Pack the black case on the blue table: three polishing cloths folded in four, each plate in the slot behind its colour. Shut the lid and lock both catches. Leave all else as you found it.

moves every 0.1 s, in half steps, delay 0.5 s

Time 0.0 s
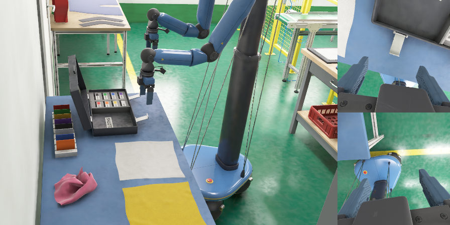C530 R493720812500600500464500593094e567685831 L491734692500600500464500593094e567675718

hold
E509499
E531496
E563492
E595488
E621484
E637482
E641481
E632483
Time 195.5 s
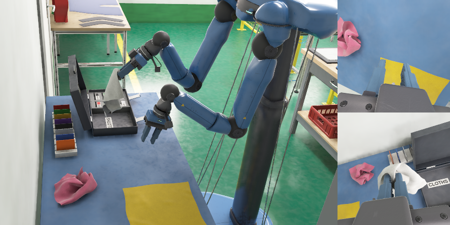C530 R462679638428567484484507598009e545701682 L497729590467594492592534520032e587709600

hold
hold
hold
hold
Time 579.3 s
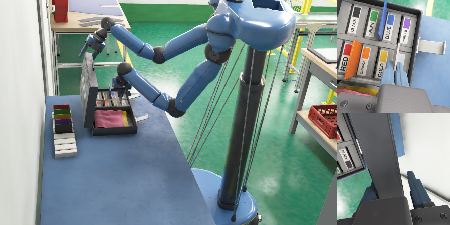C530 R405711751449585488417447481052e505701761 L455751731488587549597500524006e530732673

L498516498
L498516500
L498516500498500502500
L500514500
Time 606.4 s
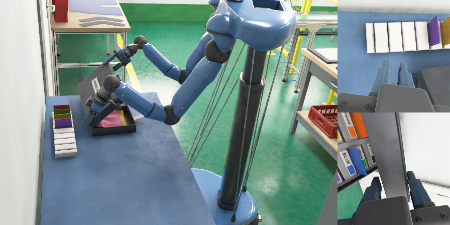C530 R434726758423560477443420483052e544734767 L424739636450587498495500600020e521729650

R519540506493500523500 L485500496500490500500
R515534504494500519500 L488500500498492500500
R511528505496500515500 L486500516
R508522503498500512500 L485500538500498502500
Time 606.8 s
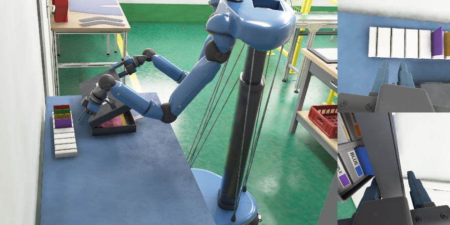C530 R441735760413542473459409488052e563740767 L419739635451587493486500599020e518727650

R506514503497500508500 L479502559500496500500
R504508501 L473502572500494500500
R502504502500502502500 L470502578
L471506576500496500500
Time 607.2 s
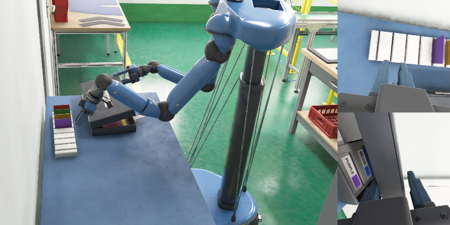C530 R445744762408527472474404492052e576741765 L416739635451587489479501598020e515725651

L466516567500496500500
L463526555500496500500
L465530539
L473530524
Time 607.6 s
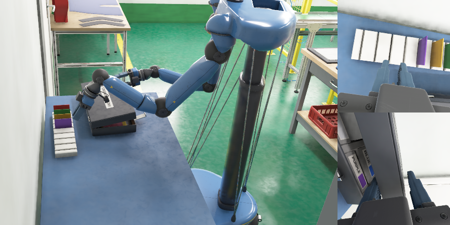C530 R446747762407521472479402494052e579741765 L410740649451587488476500597020e512723656

L485518510
hold
hold
hold
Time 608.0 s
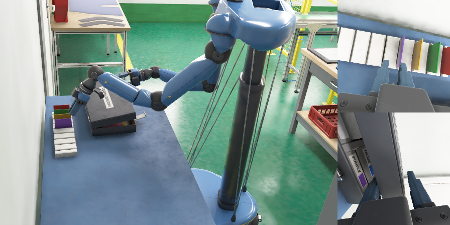C530 R446747762406521472480402494052e579741765 L402745664452587486473501596020e506718664

hold
hold
L494514499
L483528496
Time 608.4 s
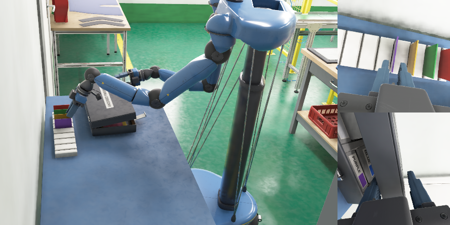C530 R446747762406521472480402494052e579741765 L400748665452587486473501596020e505717665

L479536495
L479538493
L481536492
L483528496
L492516499
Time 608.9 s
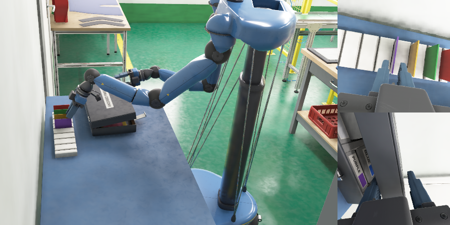C530 R446747762406521472480402494052e579741765 L399750665452587486473501596020e505717664

hold
hold
L500498500500498502494
hold
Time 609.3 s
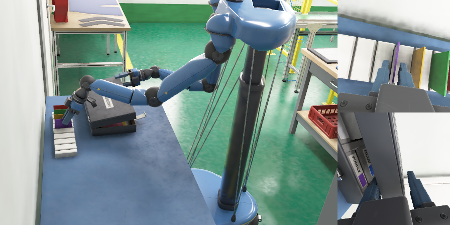C530 R446747762406521472480402494052e579741765 L394758663452587486473501596020e502714664

L500500500500500500500
hold
L500500500500500500494
L500498500500500500495
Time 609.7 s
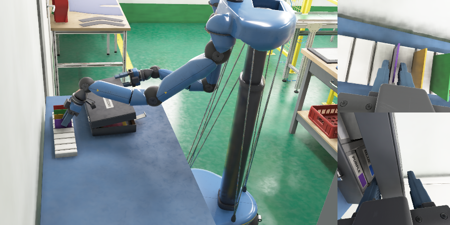C530 R446747762406521472480402494052e579741765 L393759663452587486473501596020e501713664

L500498500500500500496
L500498500500500500497
hold
hold
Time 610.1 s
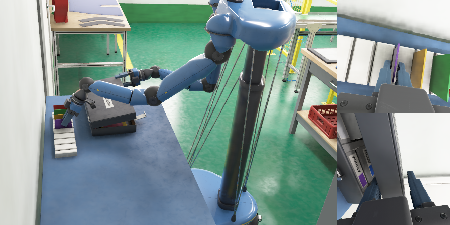C530 R446747762406521472480402494052e579741765 L393760663452586486473500596012e501714664

L502500500500500500497
hold
hold
hold
hold
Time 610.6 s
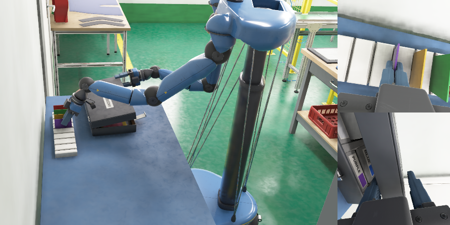C530 R446747762406521472480402494052e579741765 L393759663452587486473500596006e501713664

L500498498
L500490498
L500480500
L500472500
L502468500
L509466495
